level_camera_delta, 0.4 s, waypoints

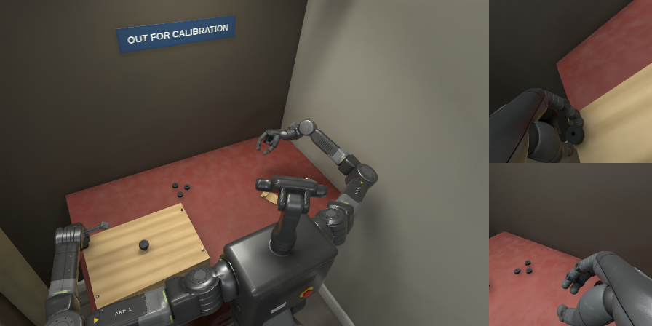R 163 934 1058, -51 76 -40, -70 -9 71, 22, tips 15 28 125, 24 66 125, 6 66 126, -10 41 66, -21 39 60. L -498 1063 620, -1 100 0, 52 0 -85, 3, tips 0 -34 124, 31 -60 126, 6 -44 69, -10 -42 61, -22 -41 56. Base. Camera 2026, 6 69 72, 100 -9 0

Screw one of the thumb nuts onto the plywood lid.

R500500500500500500499t500500499i500501500m500500499r500500499l501500499 L499501500500501499514t513510500i487490500m500500500l500500500 B500500500
